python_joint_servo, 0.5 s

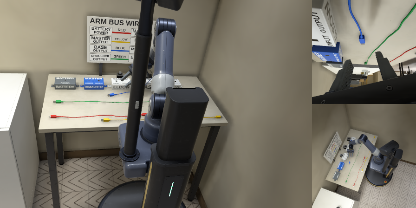R joints 7 48 86 48 71 29, 506 100 94, -11 72 -68, -91 -35 -23, 46. Torso joints 483. Base. Camera -865 347 911, 78 -27 -56, -22 -96 15
arm.servo_j([0.130, 0.845, 1.497, 0.841, 1.232, 0.499])
arm.gripper.move(0.046)
torso.move(0.483)
base.move(0.000, 0.000, 0.000)

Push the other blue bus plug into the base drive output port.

arm.servo_j([0.011, 0.984, 1.424, 0.891, 1.187, 0.772])
